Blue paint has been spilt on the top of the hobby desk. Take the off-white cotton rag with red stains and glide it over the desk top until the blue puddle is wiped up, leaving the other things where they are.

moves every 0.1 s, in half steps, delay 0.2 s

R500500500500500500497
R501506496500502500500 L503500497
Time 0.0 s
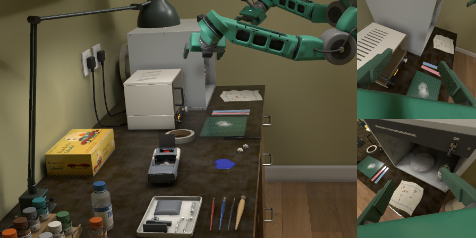C517 R555592839427555461449493585104e655571788 L516592727486551585599512509104e617581671

R503516491500506497488 L507500496
R506532481500514494500 L515500490
R509550473498520493482 L524500487
R512566461500526492500 L532500481
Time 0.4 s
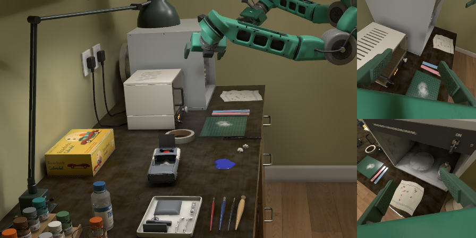C517 R555594838426556463451493587095e656571786 L517592726486551585599512509104e617581671

R513574457498530490483 L533500479
R516576457498532490500e565502443 L535500478e517500499
R516578457500532489483 L535500478
R516576457500530489500 L536502479
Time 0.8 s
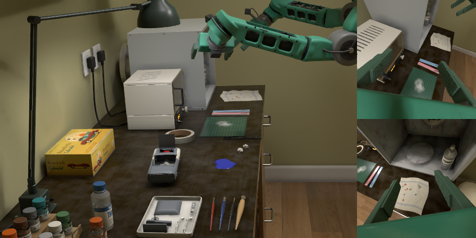C517 R557608830424561477468497595073e666572775 L523592722486551585599512509104e623582671

R516574457498530490484 L535500481
R517574458500530492500 L533500482
R516568460500530492492 L532500481
R513554468498524493500 L525500482
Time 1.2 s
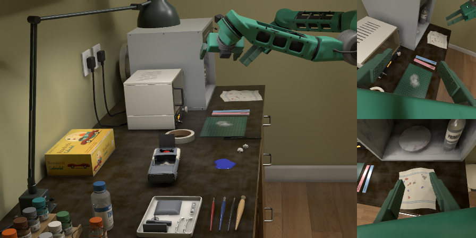C517 R560624821426567493490500600051e679570767 L530592718486551585599512509104e630583670

R506536479500516494500 L517500488
R502520489500508497500 L508500494
hold
hold
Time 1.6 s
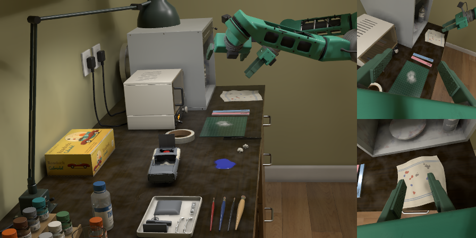C517 R562634815429570504505500600047e688568769 L535592714486551585599512509104e635582671

hold
R494510500
R487522502
R477540504e482530516 Le500498500
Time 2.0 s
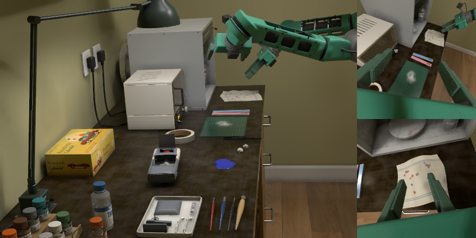C517 R562635815429570504505500600047e689568769 L535592714486551585599512509104e635582671

R469552504500502500500
R468558505
R470556505
R480546503
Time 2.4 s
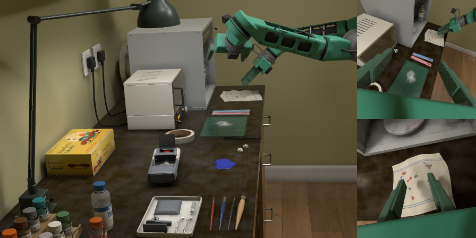C517 R557644816429571504506500600047e685573772 L535592714486551585599512509104e635582671

R492534500
R500522500
R500514500
hold
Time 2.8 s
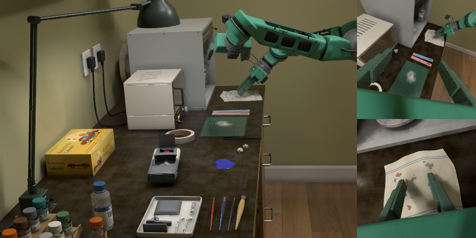C517 R554652816429571504506500600047e680576776 L535592714486551585599512509104e635582671

hold
hold
R500504500500500500490
R500506500500500500490
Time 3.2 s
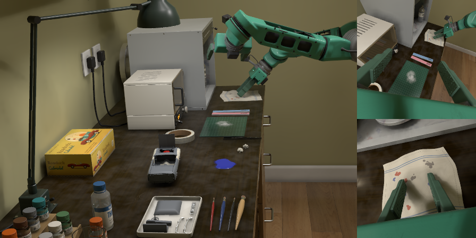C517 R554653816429570504506500600047e679577776 L535592714486551585599512509104e635582671

R499508499500500500490
hold
R500508497500500497490
R501508499500500497490
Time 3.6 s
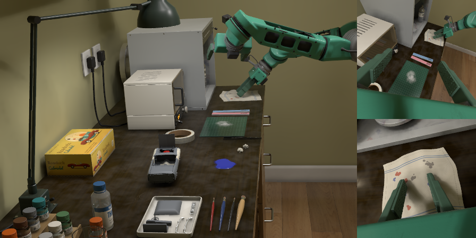C517 R553653817428570505506500600042e679577776 L535592714486551585599512509104e635582671

R501508499499500499490
R499508499500500500490
R500508497500500500490
R500508497501500499490
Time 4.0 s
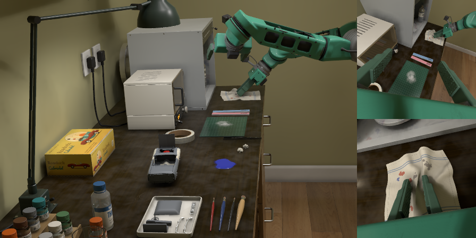C517 R553654817429570505507500600023e679577776 L535592714486551585599512509104e635582671

R501508499500500497493
R501506499499498499495
R501496499
R501484499
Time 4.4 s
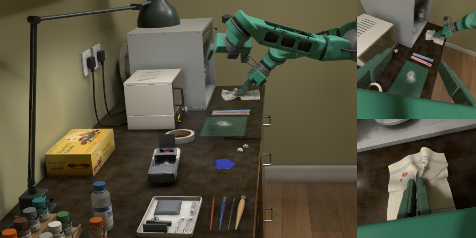C517 R552655817429570505507500600003e678577777 L535592714486551585599512509104e635582671

R499460499
R494440497
R490424493500498500500
R484416488500496500500
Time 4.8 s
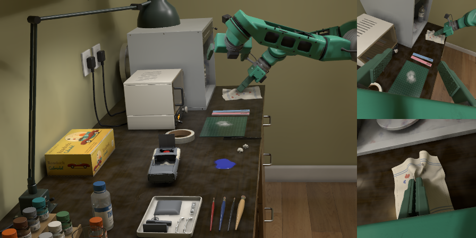C517 R552649816429570504506500600003e679577776 L535592714486551585599512509104e635582671

R480416484500494500500
R478426482500494500500
R483446486
R488466492500496500500
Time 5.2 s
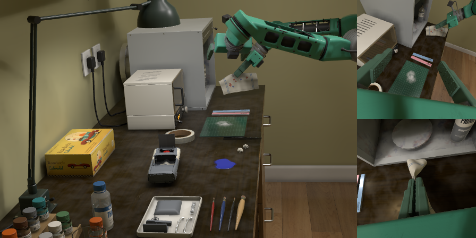C517 R549632814429570502503500600003e681574777 L535592714486551585599512509104e635582671

R496484496
R499494499
R500500500499500501500
hold
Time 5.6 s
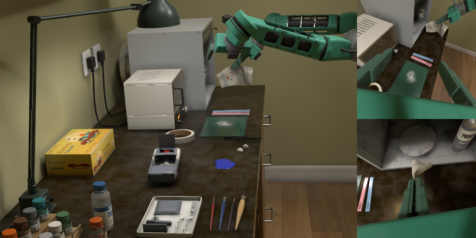C517 R547626812429570501501500600003e680573778 L535592714486551585599512509104e635582671

hold
hold
hold
hold
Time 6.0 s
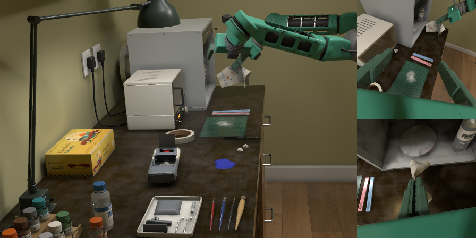C517 R547626812428570500501500600003e680573778 L535592714486551585599512509104e635582671

hold
hold
B500502500
B500507500
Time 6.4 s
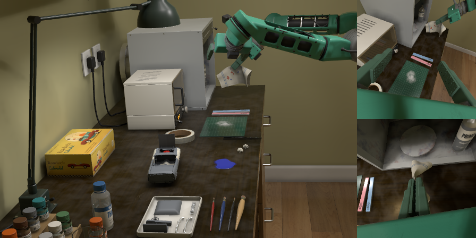C517 R547626812428570500501500600003e680573777 L535592714486551585599512509104e635582671

B500514500
B500521500
B500528500
B500534500
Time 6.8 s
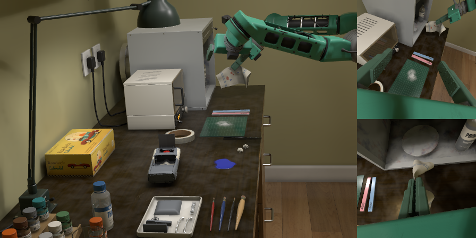C517 R546626808428570500501500600003e679573775 L534592711486551585599512509104e635582668

B500540500
B500545500
B500550500
B500555501
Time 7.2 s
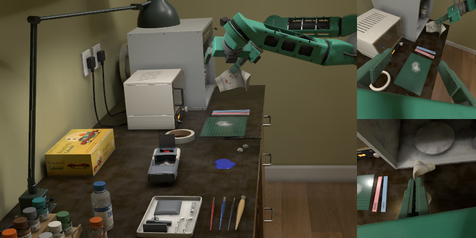C517 R543626793428570500501500600003e677573761 L532592696486551585599512509104e632582654

B500560501
B500563500
B500567500
B500569500
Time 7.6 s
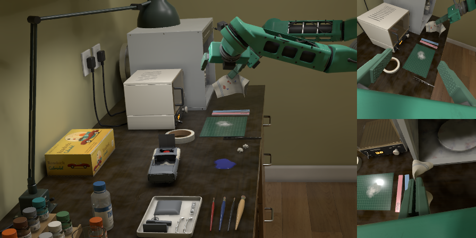C517 R539626769428570500501500600003e673573738 L528592671486551585599512509104e629582631

B500572500
B500573500
B500573501
B500573501
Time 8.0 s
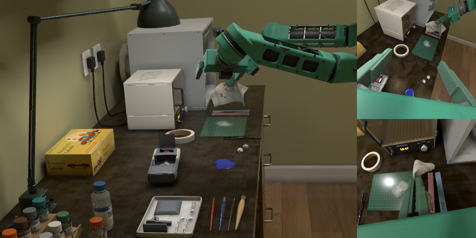C517 R535626743428570500501500600003e668573709 L523592645486551585599512509104e623582602

B500572500
B500573500
B500570500
B500569500
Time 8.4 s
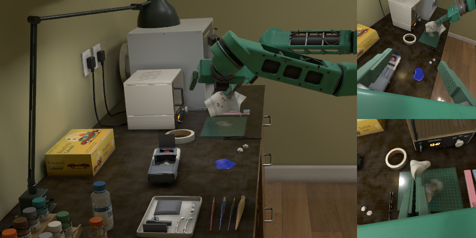C517 R528626708428570500501500600003e662573677 L517592610486551585599512509104e618582571

B500565500
B500563501
B500558501
B500553500
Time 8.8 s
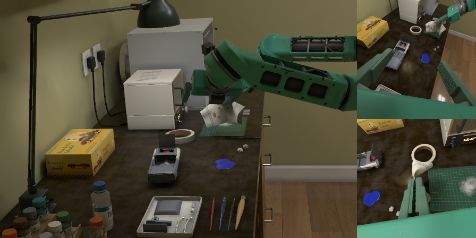C517 R523626679428570500500500600003e657573648 L512592581486551585599512509104e613582541

B500548500
B500543500
B500538500
B500532500
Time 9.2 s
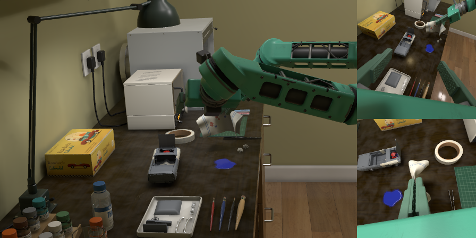C517 R519626657428570500500500600003e653573625 L508592559486551585599512510104e609582518

B500525500
B500519500
L500500503 B500513500
hold
